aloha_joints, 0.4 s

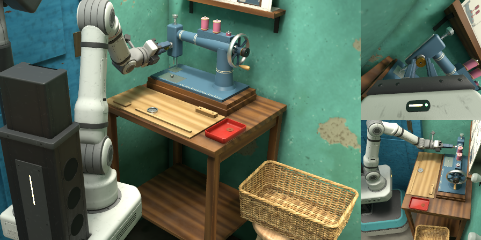R joints -14 14 122 -140 54 100, 678 39 170, 96 -29 0, -18 -56 81, 25. Torso joints 224. Base. Camera -974 -716 793, 82 34 -46, 39 -92 1
[-0.252, 0.253, 2.130, -2.440, 0.946, 1.744, 0.23, 0.224, 0.000, 0.000, 0.000]

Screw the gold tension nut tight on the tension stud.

[-0.249, 0.252, 2.133, -2.452, 0.943, 2.697, 0.00, 0.224, 0.000, 0.000, 0.000]
